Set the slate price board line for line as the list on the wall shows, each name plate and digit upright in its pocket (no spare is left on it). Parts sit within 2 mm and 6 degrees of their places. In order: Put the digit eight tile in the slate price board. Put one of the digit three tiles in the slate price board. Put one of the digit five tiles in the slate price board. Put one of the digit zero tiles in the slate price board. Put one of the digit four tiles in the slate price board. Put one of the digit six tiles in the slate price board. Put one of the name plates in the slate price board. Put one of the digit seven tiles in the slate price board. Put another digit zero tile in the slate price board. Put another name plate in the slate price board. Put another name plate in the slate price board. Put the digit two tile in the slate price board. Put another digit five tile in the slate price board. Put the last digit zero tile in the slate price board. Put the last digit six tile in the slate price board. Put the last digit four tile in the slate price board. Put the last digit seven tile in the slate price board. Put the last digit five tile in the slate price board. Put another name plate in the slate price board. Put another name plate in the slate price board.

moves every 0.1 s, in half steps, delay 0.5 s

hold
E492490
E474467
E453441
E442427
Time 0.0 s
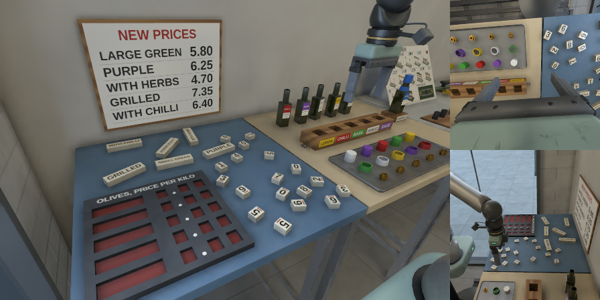C530 R595547408500600500412500452110e599462322

E448435
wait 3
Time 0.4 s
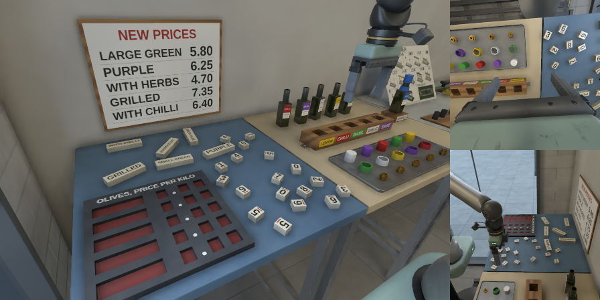C530 R595547408500600500412500452110e599462322

hold
hold
hold
hold
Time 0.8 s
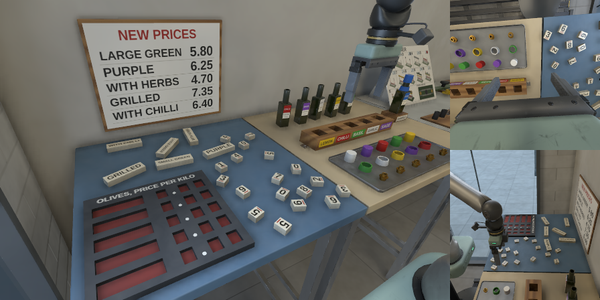C530 R595547408500600500412500452110e599462322

B500502500
B500512500
B501526500
B501541500
B500551500
B501556500
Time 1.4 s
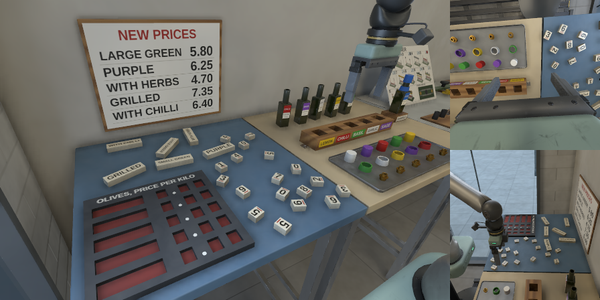C530 R595547408500600500412500452110e599462322

B502556500
B501551500
B500542500
B501529500
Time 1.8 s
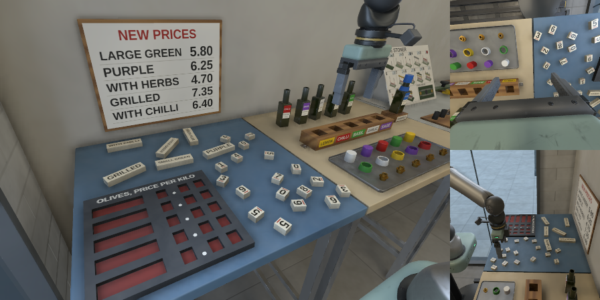C530 R578547399500600500412500452110e585462314

B501514499
hold
hold
hold
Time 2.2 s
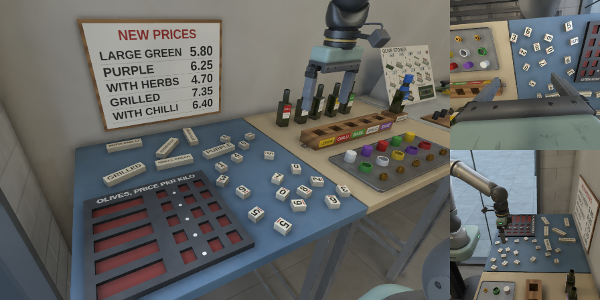C530 R560547390500600500412500452110e565462304

hold
hold
hold
R499508487500494500460
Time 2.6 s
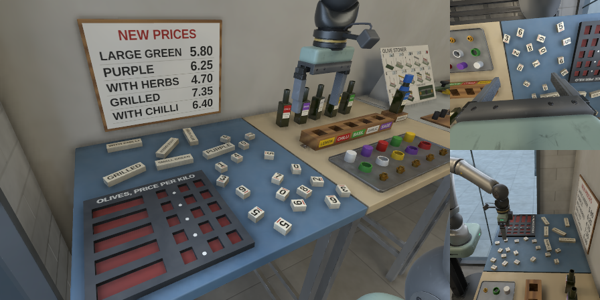C530 R558547389500600500412500452110e561462302

R499518473500488500460
R498538453500478500460
R497560440500472500465
R497572452500478500500
R498574474500488500500
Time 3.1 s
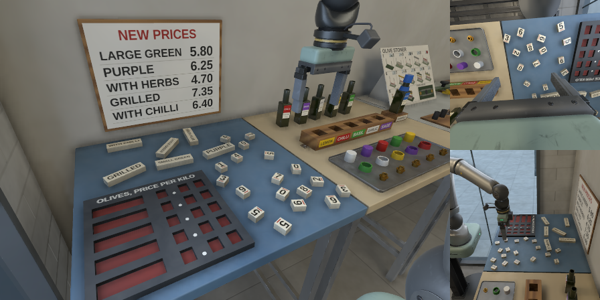C530 R557548388500600500413500451096e562462302

R500578490500494500500
R501578496
R500576500
R502576501
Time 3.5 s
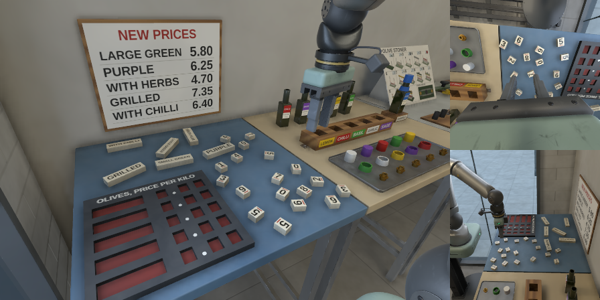C530 R557562377500600500423500436035e562461296

R500574500
R500570500
R500550500
R500528500
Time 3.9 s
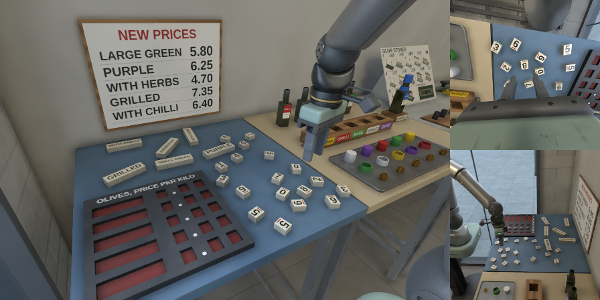C530 R557579376500600500424500435035e561463305

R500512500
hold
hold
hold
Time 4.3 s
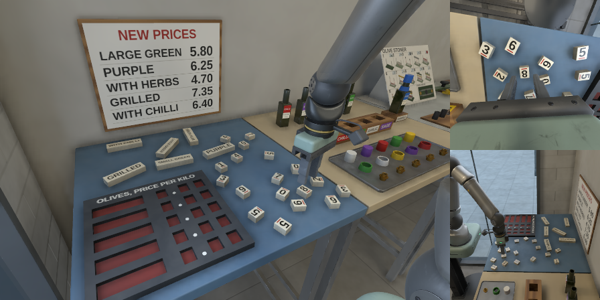C530 R557592376500600500424500435035e559466315

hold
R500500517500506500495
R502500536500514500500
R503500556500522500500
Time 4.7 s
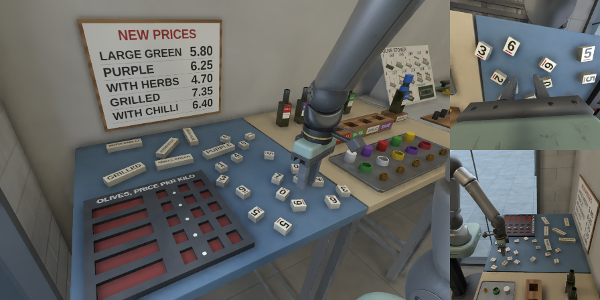C530 R557593376500600500424500435035e559466316

R505500564500524500500
R503502546500518500500
R502500518
R501498503500502500500
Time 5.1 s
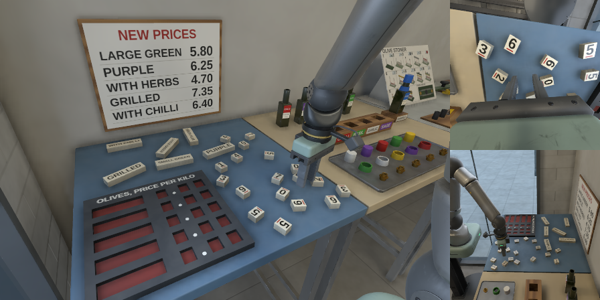C530 R557593380500600500421500439030e559467319

hold
hold
R500500500
R500500500500498500504
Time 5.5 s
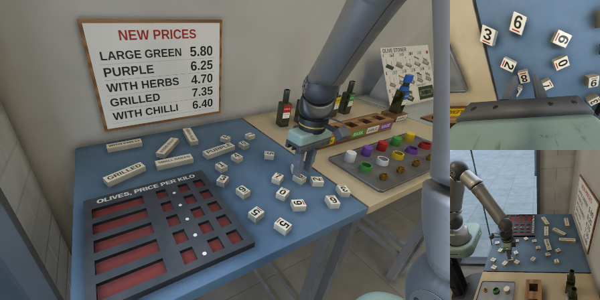C530 R558593389500600500414500449030e558470325

R501502503500488500500
R501506506500480500500
R498518506500482500500
R498528503500488500500
R499526502500494500500
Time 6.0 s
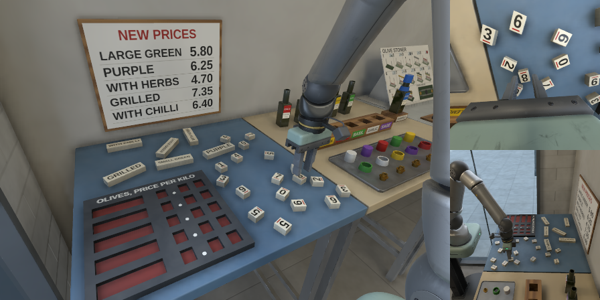C530 R558593389500600500415500448034e558470325

R500516500
R500508500
R500504500500500500482
hold
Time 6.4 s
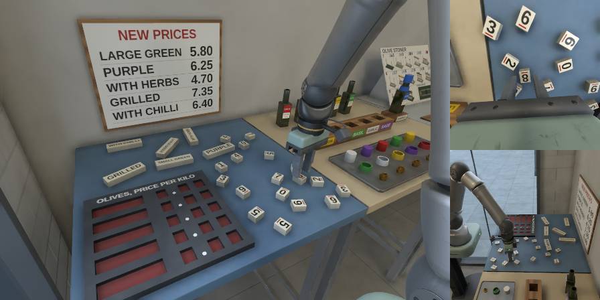C530 R558598390500600499421500438034e558472329

hold
hold
R500498500
R500486500500500500490
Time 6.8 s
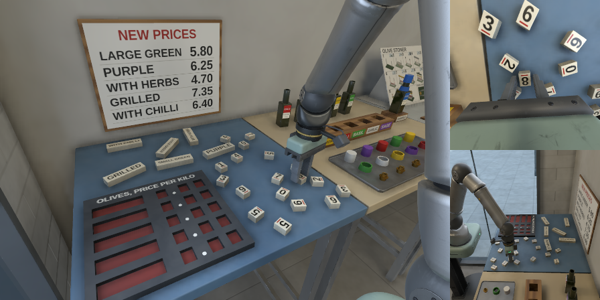C530 R558599390500600500421500438023e558473330

R498474499
R489462498
R473458496500502500500
R439470490500504500500
R409486484500506500500
R393496480500508500500
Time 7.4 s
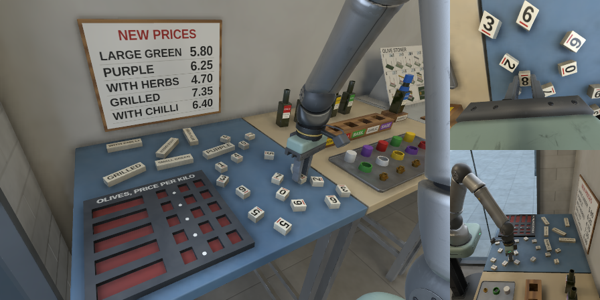C530 R558597390500600500422500438023e558472328

R389498478500508500500
R387500478499508502500
R385500480499508502500
R387500481500508500500
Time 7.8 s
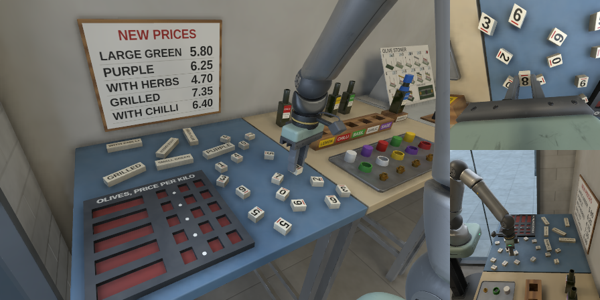C530 R545590388500600500420500440023e554469323

R387500478500508500500
R387500478502508501500
R388500479502506501500
R394500481499506502500
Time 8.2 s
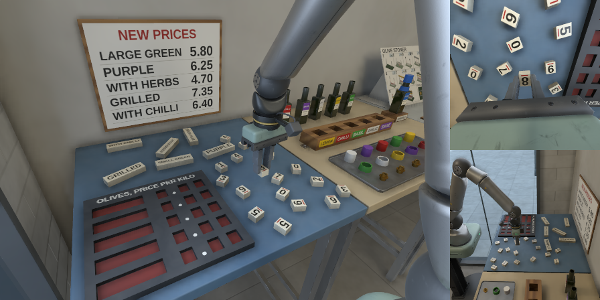C530 R520590383500600500416500446023e545470321

R405502483499506502500
R433504488500504500500
R464508492500502500500
R487512498
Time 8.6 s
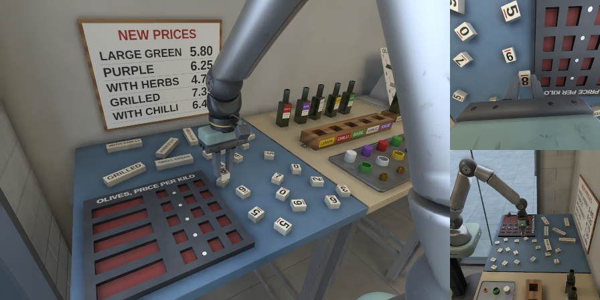C530 R495590379500600500413500451023e534473321

R497512501
R500508500
hold
hold
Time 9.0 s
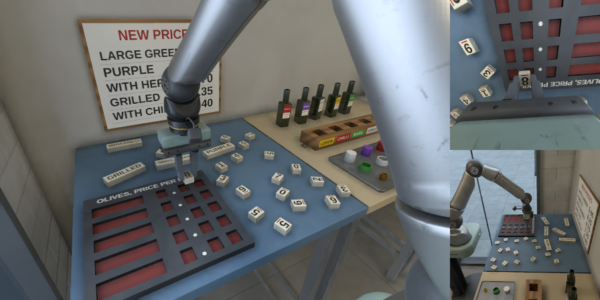C530 R480590376501600500411500453023e527477322

hold
hold
R502508501
R502516501
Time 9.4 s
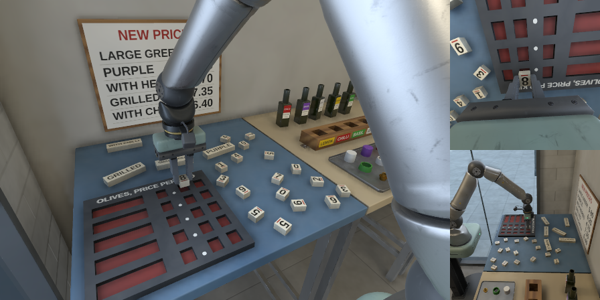C530 R479592376500600500411500454023e526477323

R500522500
R501520498
R500514500
R500508500
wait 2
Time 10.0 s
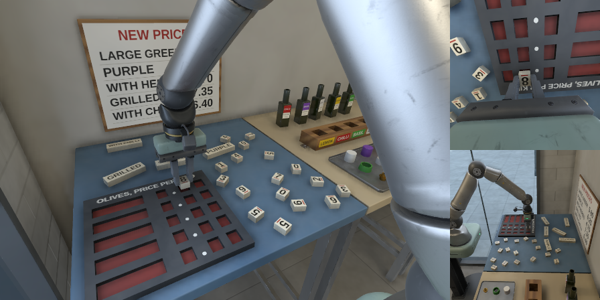C530 R480595376500600500411500454023e525479324

R500500500500500500510
R500500500500500500507
hold
hold
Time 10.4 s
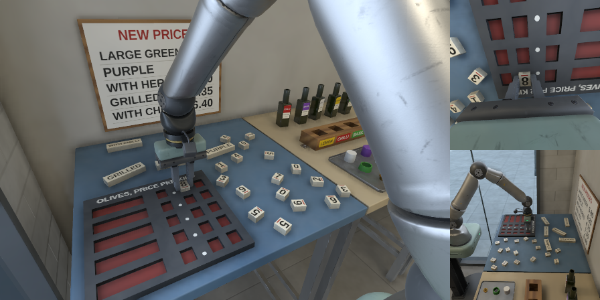C530 R479597376500600500411500454023e524479325

R500498500
R500488500
R504476501502498501500
R523468509502484501500
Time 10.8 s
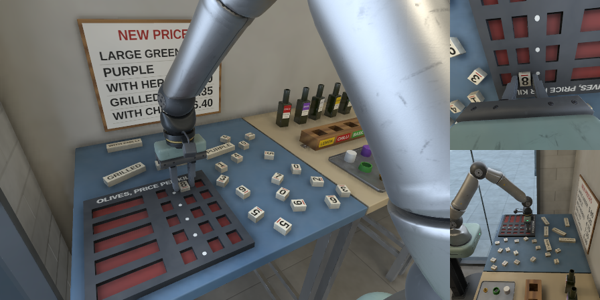C530 R479597376500600500411500454030e524479325

R545466519500466500509
R575478529498446499500
R593492534500430500500
R587504535500434500500
R567510526500448500500
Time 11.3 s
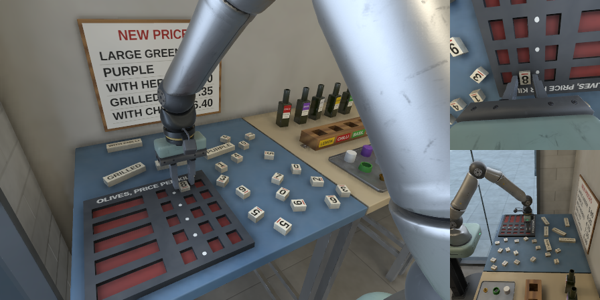C530 R482593376499600500414500449030e528477323

R537516513500470500500
R515516506501488498500
R502510501
hold
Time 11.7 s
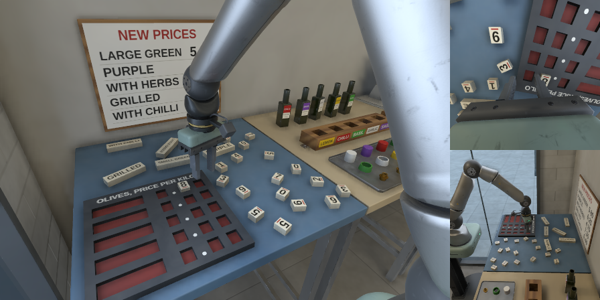C530 R499590383500600500445500416039e539474326

hold
hold
R500514500
R500528500
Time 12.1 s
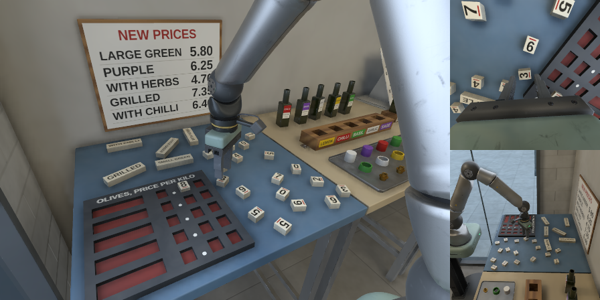C530 R504593385500600500458500409039e541475328

R499528502
R500518500
R500510500
R500504500500500500484
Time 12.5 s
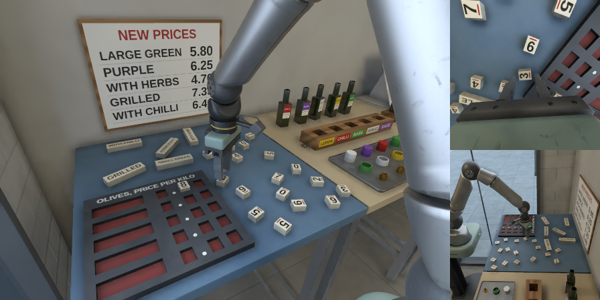C530 R504594385500600500458500409039e541475329

hold
hold
hold
hold
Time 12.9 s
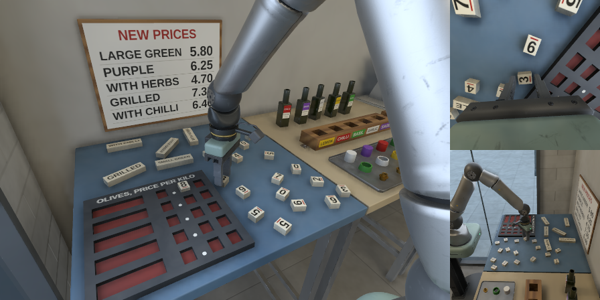C530 R504599385500600500458500409039e539477331

hold
hold
hold
hold
R500488500500500500490
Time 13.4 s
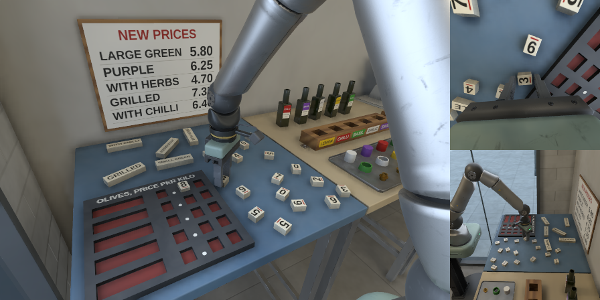C530 R504599385500600500458500409029e539477331

R501474498
R499462487500492500500
R495458472500482500500
R487470438500462500500
R481486407500442500500
R477494392500432500500
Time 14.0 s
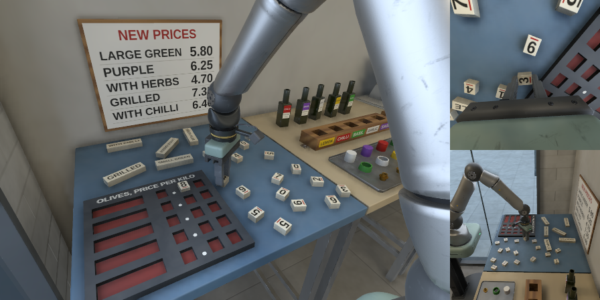C530 R504596385500600500458500409029e540476329

R478498388498428499500
R478500390498430499500
R478502400497438501500
R487504430499458502500
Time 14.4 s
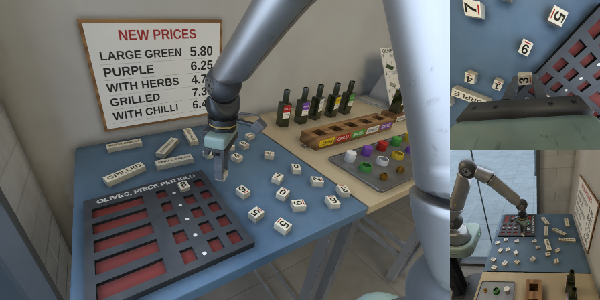C530 R502590375500600500478500402029e544470320

R493508464500476500500
R496512485
R498514496
R500508500
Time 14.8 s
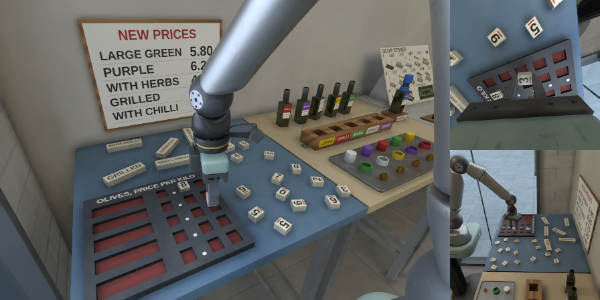C530 R497590349500600500536500407029e546466310

hold
hold
hold
hold
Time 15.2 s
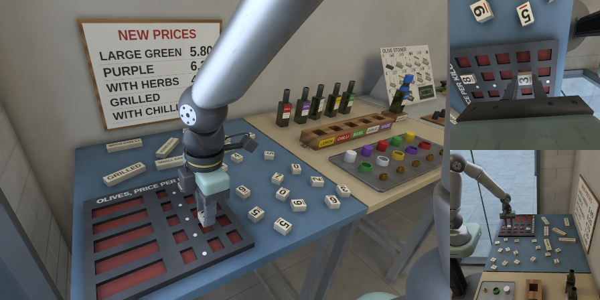C530 R496592343500600500546500411029e545466309

R502500501
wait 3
R499508502
R499516502
R500522500
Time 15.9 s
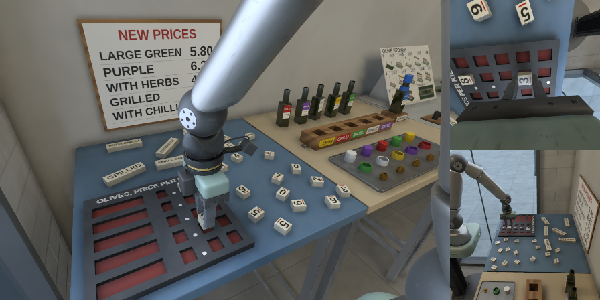C530 R496592344500600500546500411029e545466309

R501522498
R500514500
R500508500
hold
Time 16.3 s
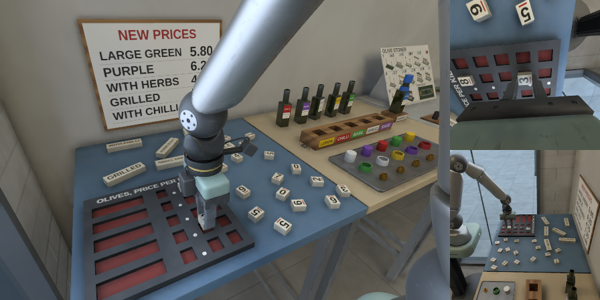C530 R496595344500600500546500411029e544466311

hold
R500500500
hold
hold
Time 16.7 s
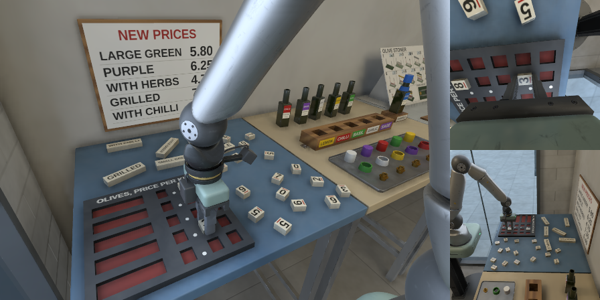C530 R496597344500600500546500411029e543467313

hold
R500500500500500500510
R500500500500500500507
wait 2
R500496500
R502484501
R511472505500496500500
R534466514500490500500
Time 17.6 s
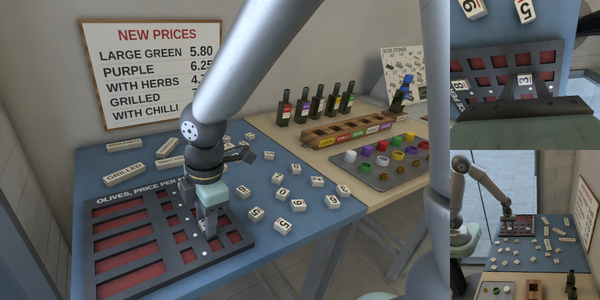C530 R496597344500600500546500411039e543467313

R562472526500482500500
R589484537500476500500
R601496540500472500500
R592506536500474500500
R567512526500482500500
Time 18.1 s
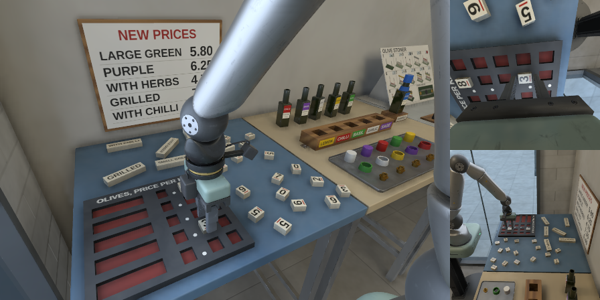C530 R498593345500600500548500412036e547465309

R534516514500490500500
R512514503
hold
hold
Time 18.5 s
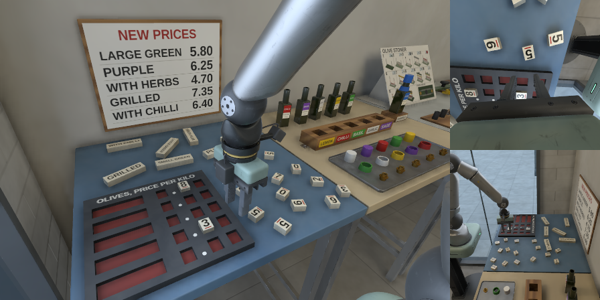C530 R517590352500600500563500422036e555463306

hold
hold
hold
R497502501
